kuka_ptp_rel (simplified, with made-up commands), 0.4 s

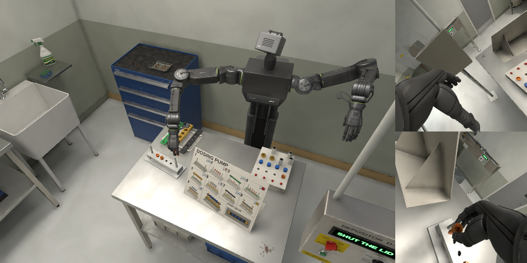R joints 94 73 -109 90 90 -38 3, 553 -404 1044, -1 1 -100, 97 26 -1, 15, tips 13 26 104, 20 53 105, 5 53 105, -8 35 47, -18 35 43. L joints 37 117 -17 118 108 -64 20, 391 412 1303, 0 0 -100, -100 0 0, 81, tips 13 10 103, 18 -89 104, 3 -90 105, -11 -90 102, -24 -88 86. Torso joints 839. Base. Camera 1384 92 2197, -64 -27 -72, -34 94 -5

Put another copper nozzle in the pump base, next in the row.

R: PTP_REL {A1 -6.78, A2 -3.60, A3 1.28, A4 -14.90, A5 15.91, A6 2.87, A7 -19.65}
R: GRIP(0.3)
L: PTP_REL {A1 0.17, A2 0.05, A3 -0.15, A4 0.06, A5 0.03, A6 0.02, A7 -0.02}
